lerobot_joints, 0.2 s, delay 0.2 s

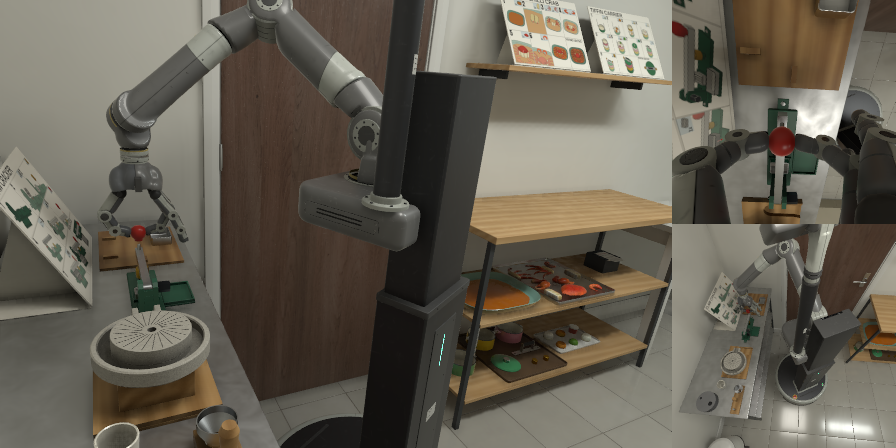R joints -2 49 47 103 149 -58 24, 491 333 110, 0 0 -100, -45 -89 0, 27, tips 0 -29 158, 30 96 176, 0 22 160, -30 95 176. Torso joints 852. Base. Camera -484 912 529, 55 -77 -32, -80 -60 8
{"j1.pos": -2.4, "j2.pos": 48.8, "j3.pos": 46.9, "j4.pos": 103.5, "j5.pos": 148.8, "j6.pos": -57.7, "j7.pos": 24.4, "grip.pos": 18, "thumb_x.pos": 0.0, "thumb_y.pos": -29.1, "thumb_z.pos": 157.7, "index_x.pos": 30.3, "index_y.pos": 96.4, "index_z.pos": 176.0, "middle_x.pos": 0.0, "middle_y.pos": 21.6, "middle_z.pos": 159.6, "ring_x.pos": -30.3, "ring_y.pos": 95.0, "ring_z.pos": 176.4, "t1.pos": 852.3, "forward.pos": 0.0, "left.pos": 0.0, "turn_left.pos": 0.0}

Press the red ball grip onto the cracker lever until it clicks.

{"j1.pos": -3.3, "j2.pos": 50.5, "j3.pos": 45.5, "j4.pos": 103.4, "j5.pos": 146.7, "j6.pos": -55.9, "j7.pos": 24.9, "grip.pos": 8, "thumb_x.pos": 0.0, "thumb_y.pos": -16.9, "thumb_z.pos": 152.6, "index_x.pos": 30.3, "index_y.pos": 96.0, "index_z.pos": 176.1, "middle_x.pos": 0.0, "middle_y.pos": 2.6, "middle_z.pos": 150.5, "ring_x.pos": -30.3, "ring_y.pos": 94.9, "ring_z.pos": 176.4, "t1.pos": 852.3, "forward.pos": 0.1, "left.pos": 0.0, "turn_left.pos": 0.0}
